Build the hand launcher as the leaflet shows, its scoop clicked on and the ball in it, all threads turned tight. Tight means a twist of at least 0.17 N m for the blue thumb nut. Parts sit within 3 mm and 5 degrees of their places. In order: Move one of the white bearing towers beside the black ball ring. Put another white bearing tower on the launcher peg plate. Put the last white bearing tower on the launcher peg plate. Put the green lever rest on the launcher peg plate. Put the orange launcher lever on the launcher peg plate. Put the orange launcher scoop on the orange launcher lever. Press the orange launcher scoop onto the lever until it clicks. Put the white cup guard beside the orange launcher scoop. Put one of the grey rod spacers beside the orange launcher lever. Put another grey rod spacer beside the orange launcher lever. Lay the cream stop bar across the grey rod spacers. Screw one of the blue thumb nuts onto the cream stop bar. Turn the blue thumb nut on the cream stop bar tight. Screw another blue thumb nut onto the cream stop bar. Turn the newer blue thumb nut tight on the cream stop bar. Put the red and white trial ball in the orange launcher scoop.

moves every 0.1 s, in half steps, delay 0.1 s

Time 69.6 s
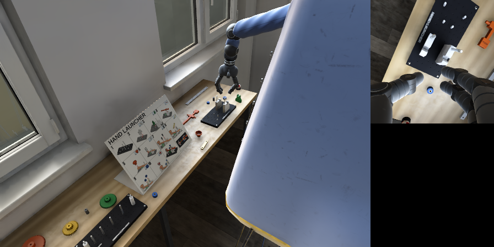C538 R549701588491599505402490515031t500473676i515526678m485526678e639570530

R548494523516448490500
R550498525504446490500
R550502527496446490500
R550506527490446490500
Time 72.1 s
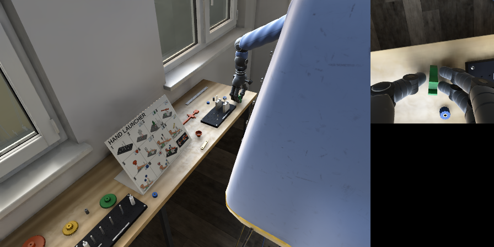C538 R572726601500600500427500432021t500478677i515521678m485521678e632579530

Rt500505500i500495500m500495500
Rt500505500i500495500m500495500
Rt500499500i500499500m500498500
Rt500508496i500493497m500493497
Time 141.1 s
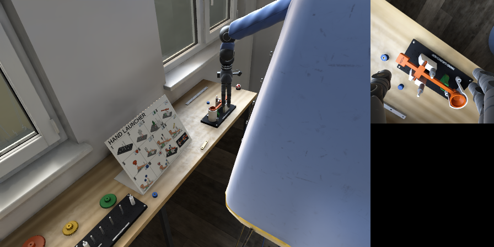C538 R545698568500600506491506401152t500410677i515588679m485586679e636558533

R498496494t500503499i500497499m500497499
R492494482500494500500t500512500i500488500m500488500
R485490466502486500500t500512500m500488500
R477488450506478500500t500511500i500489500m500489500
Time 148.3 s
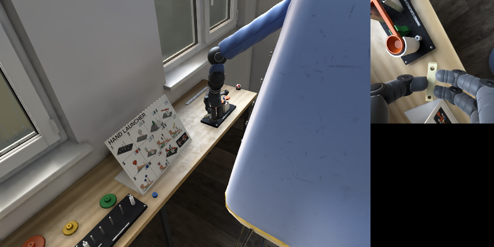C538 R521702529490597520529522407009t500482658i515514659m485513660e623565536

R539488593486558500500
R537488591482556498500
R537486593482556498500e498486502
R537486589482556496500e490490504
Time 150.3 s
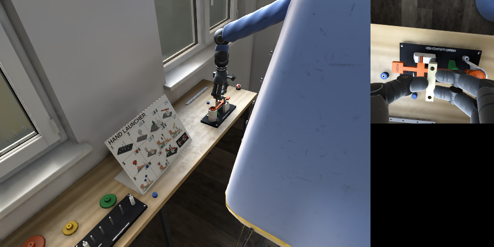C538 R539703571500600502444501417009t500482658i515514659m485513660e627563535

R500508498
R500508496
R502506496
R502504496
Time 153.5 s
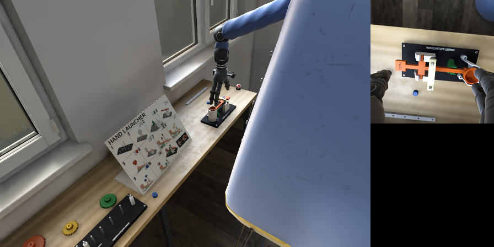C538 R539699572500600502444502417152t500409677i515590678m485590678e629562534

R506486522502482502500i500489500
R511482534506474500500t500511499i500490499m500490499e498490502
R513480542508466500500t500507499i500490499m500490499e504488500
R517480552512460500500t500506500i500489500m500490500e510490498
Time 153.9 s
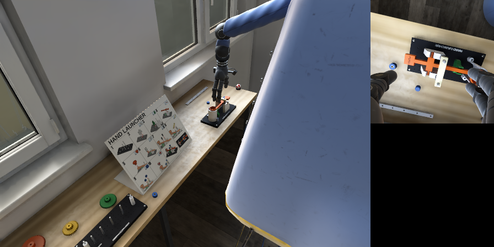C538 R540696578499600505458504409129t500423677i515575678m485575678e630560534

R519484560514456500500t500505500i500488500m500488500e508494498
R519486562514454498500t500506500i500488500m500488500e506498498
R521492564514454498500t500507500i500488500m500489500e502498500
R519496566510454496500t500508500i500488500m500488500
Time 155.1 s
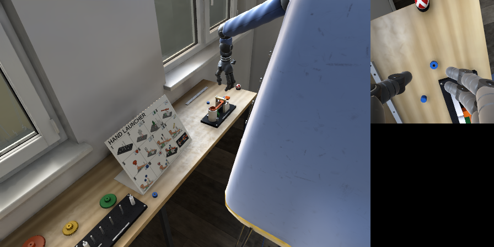C538 R550708612499600501556501417057t500453677i515532678m485533678e613564538

R502524498500488500500t500512500i500496500m500496500
R500510498t500512500
Rt500502499m500496499
R500496496t500504499i500494499m500494499
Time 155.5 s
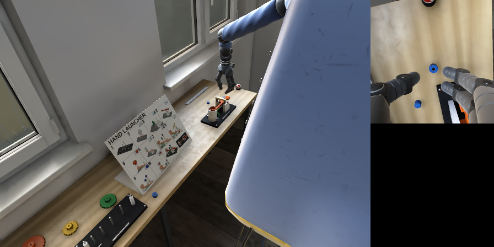C538 R550713613499600500563500422038t500467677i515528678m485528678e608568538

Ri500499500m500499500
Rt500507499i500497499m500498499
Rt500502501i500502501m500503501
R502500498500500498500t500501500i500501500m500501500
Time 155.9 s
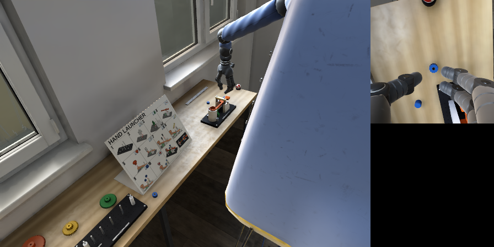C538 R550713613499600500563500422031t500471676i515525678m485525677e608568538

R502518498498500498500t500500501i500502501m500503501e458520503
R500538496498500496500
R498544496498500496500i500501500
R500542496498500496500
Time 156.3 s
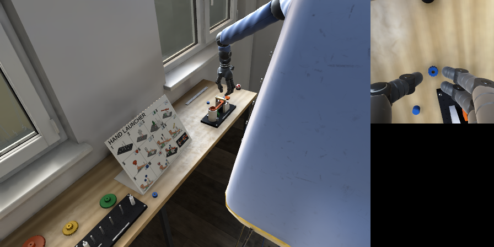C538 R550720613502600498563498422033t500471677i515527678m485527678e603570538

R500528498
R500516498
R502508496
R502508496t500504500i500496500m500495500
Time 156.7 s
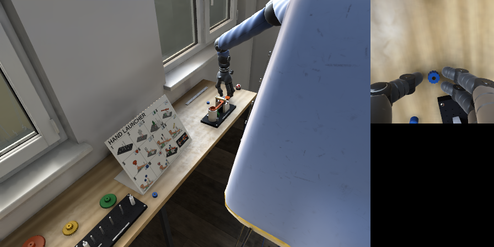C538 R550726613503600497563496422033t500471677i515527678m485527678e597576537

R502508496t500505500i500495500
R500510494t500505500i500495500m500495500
R502510494t500505500i500495500m500495500
Ri500495500m500495500
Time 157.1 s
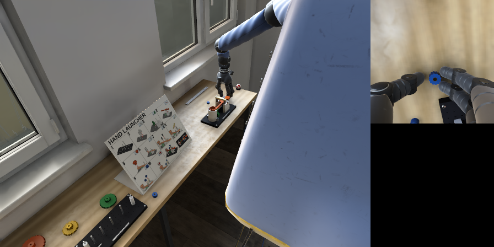C538 R549727613502600499563498422025t500475676i515523678m485523678e596577537

Rt500505500i500495500m500495500
Ri500495500m500494500
Ri500495500m500494500
Rt500505500i500495500m500494500
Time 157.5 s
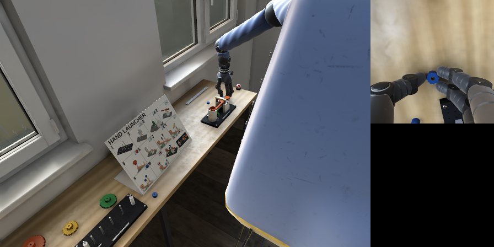C538 R549727614502600499563498422017t500476677i515517678m485516678e597577537

Rt500501500i500495500m500494500
R506508490i500495500m500499500
R504500490t500503499i500498499m500498499
R504490492t500507498i500497498m500496498
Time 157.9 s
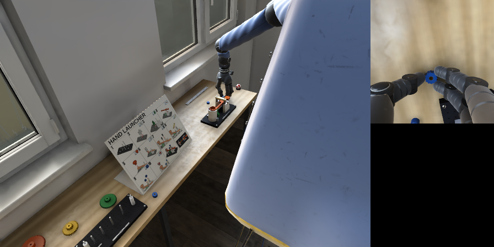C538 R549727613502600499563498422015t500475677i515512679m485513679e597577537

R502480494t500512496i500495497m500493497
R502472494i500494497m500492497
R502478494
hold
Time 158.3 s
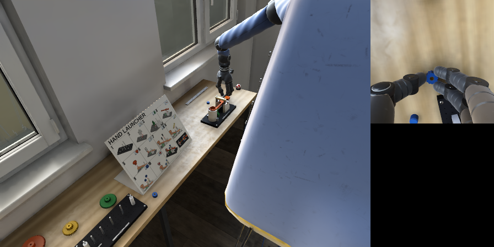C538 R550724613503600498563497422011t500478676i515512677m485513678e599575538

hold
hold
R498488496
R498478494500496500500
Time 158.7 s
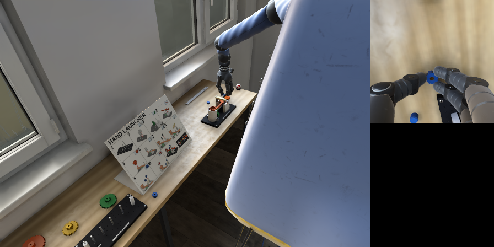C538 R550724613503600497563496422011t500478676i515512677m485513678e599574538

R498466488504484502500
R496458480508468502500
R492450476514456502500
R488446470518450502500i500496499m500491496
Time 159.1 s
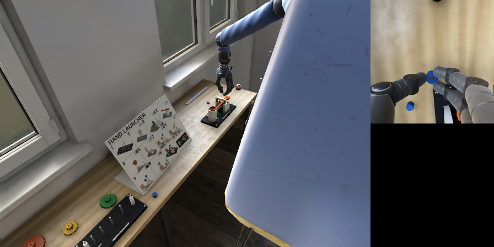C538 R549716610502600502576500434011t500478676i515511677m485513678e605569538

R487446466520448502500
R483448464522446500500
R483454460520446498500e544466493
R481458454516446494500e534474493
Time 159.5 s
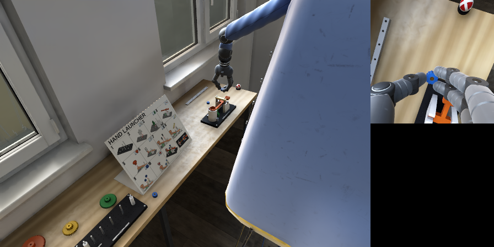C538 R545705604498598519595508471011t500478676i515512678m485512678e621559537

R479460452504446492500e514484498
R479466450492446488500
R477470452484448486500
R477474450480448484500
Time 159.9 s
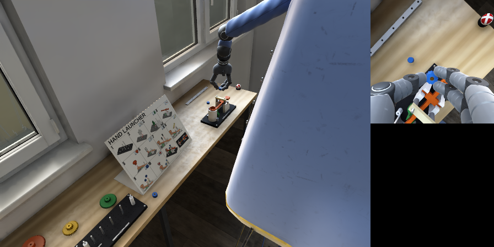C538 R541698594497598518599501512011t500478676i515512678m485512678e626553536

R475476450478450486500
R477478450478450488500
R479482454482454492500
R483488460486462494500e460490509
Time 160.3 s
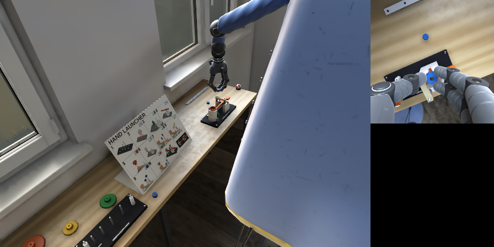C538 R536693583502600503587496550011t500478676i515512678m485512678e620551538

R488498468490476496500e462496509
R492504478494488498500
R498504486496494498500
R500500494
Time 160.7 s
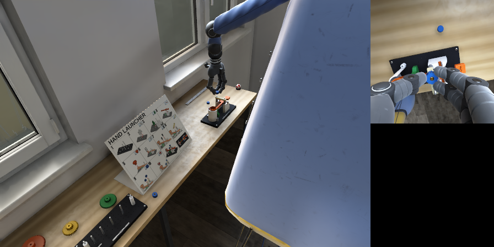C538 R534694577504600498577498564011t500478676i515512678m485512678e615549539

hold
hold
R500500498502502500500
R500506498
R500508498502502500500
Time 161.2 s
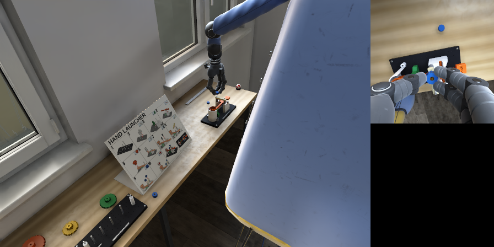C538 R533694577505600498577498564011t500478676i515512678m485512678e613550539

R500506498
R500504498
R500504496
R500504496
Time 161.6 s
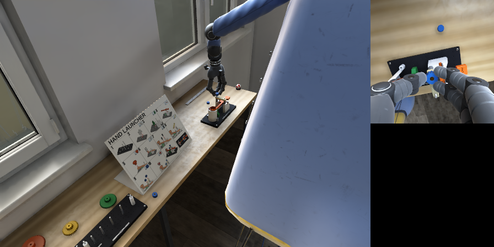C538 R533697577505600498578497563011t500478676i515512678m485512678e613551539

R500504496
hold
hold
R502498500502514500500
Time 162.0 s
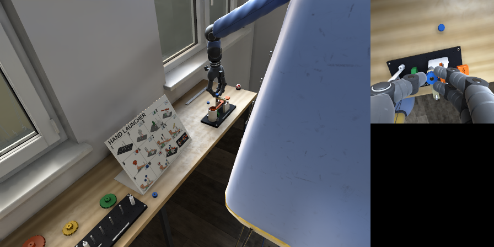C538 R533698577505600498578497563011t500478676i515512677m485512678e612551539

R502498500500528500500
R502498498500534500500
R502498498500536500500
R502498498500536502500
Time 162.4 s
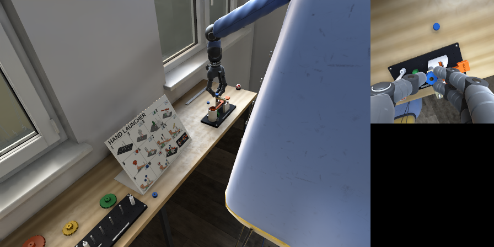C538 R533698577504600498587497549011t500478676i515511677m485512678e613552539

R502498498500536500500
R502498498500536500500
R502498498500534500500
R502498498502534500500
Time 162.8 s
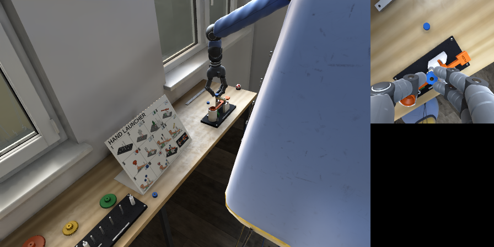C538 R533698577503600497597498523011t500478676i515511677m485512678e614554539

R502498498502536500500
R504498498500536500500
R504498498500532500500
R502498498500520500500
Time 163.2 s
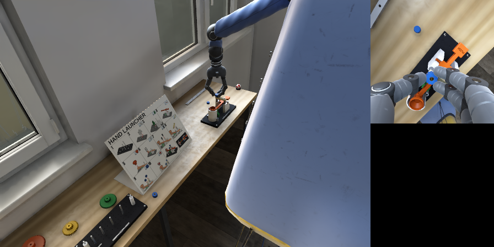C538 R534698577502600496600498497011t500478676i515511677m485512678e616555538

hold
hold
R498498498504538502500e502504500
R496500496508576502500
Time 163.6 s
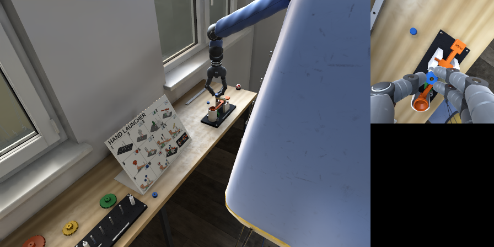C538 R534698577502600496599498488011t500478676i515511677m485512678e616555538

R496498496508590502500
R498498498504594502500
R498500500502598500500e500512498
R498498500500598500500
